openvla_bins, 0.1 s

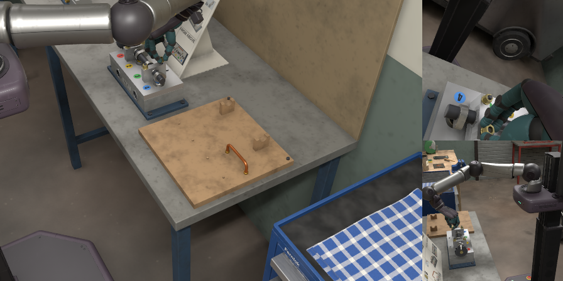R -145 -244 1485, -4 73 68, -97 13 -19, 4, tips 15 36 124, 24 54 125, 6 57 125, -10 43 56, -22 41 51. Base. Camera 971, 3 -73 -69

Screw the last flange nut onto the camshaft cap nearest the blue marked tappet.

128 128 128 128 128 128 0 128 128 128 128 128 128 128 128 128 128 128 128 128 128 128 128 128 128
